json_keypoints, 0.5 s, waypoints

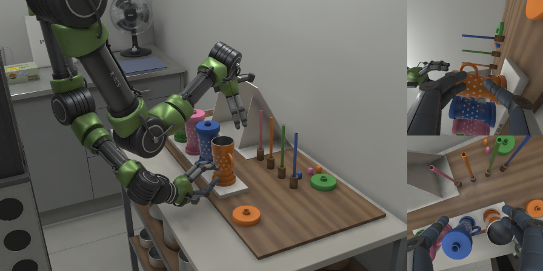R 577 36 1127, 24 -1 -97, -24 -97 -5, 95, tips 0 -57 145, 12 56 147, -12 55 147. L 449 -61 997, 98 17 14, 14 2 -99, 29, tips 0 24 146, 12 -23 147, -12 -23 147. Base. Camera -38 -1155 1698, 35 83 -43, 91 -40 -4
{"right": {"points": [548.4, 36.8, 1243.6, 590.3, 91.8, 1129.9, 563.2, -19.8, 1124.1], "thumb": [0.0, -56.7, 145.3], "index": [11.5, 55.6, 146.5], "middle": [-11.5, 55.3, 146.5]}, "left": {"points": [331.4, -80.7, 980.4, 451.9, -60.1, 972.5, 445.2, -61.3, 1021.4], "thumb": [0.0, 23.7, 145.6], "index": [11.5, -22.7, 146.9], "middle": [-11.5, -22.9, 146.9]}, "base": [0.0, 0.0, 0.000]}

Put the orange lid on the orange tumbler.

{"right": {"points": [509.5, -133.2, 1145.2, 559.7, -96.1, 1027.5, 495.7, -192.2, 1026.6], "thumb": [0.0, -57.0, 145.3], "index": [11.5, 56.0, 146.5], "middle": [-11.5, 55.6, 146.5]}, "left": {"points": [331.6, -81.5, 980.4, 452.1, -60.7, 972.3, 445.4, -62.0, 1021.4], "thumb": [0.0, 23.9, 145.6], "index": [11.5, -22.4, 146.9], "middle": [-11.5, -22.8, 147.0]}}
